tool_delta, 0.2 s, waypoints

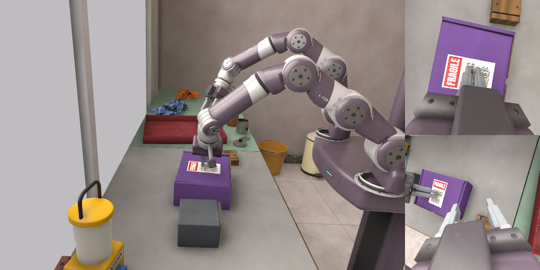R 35 358 1163, -42 83 -38, -42 20 89, 60. L 39 462 953, 0 85 53, 100 3 -4, 9. Base. Camera 566, 2 36 93, 100 -6 0

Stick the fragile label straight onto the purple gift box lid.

R500500500 L506517490500500500501 B500500500
